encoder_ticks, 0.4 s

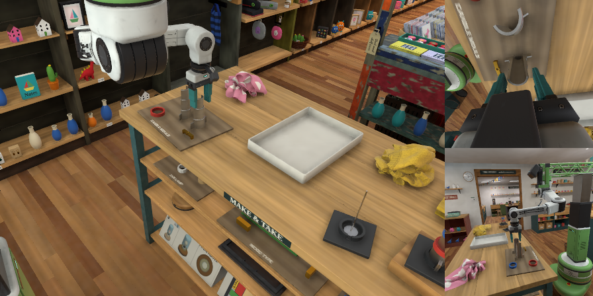R joints -91 73 96 93 -73 -85 -102, 683 309 120, 0 0 -100, 99 16 0, 56. Torso joints 551. Base. Camera 86 -628 757, 48 63 -61, 82 -58 4
1007,2884,3140,3104,1214,1079,888,56,551,0,0,2048

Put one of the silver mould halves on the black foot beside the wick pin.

1007,2883,3141,3105,1215,1079,888,32,551,0,0,2048
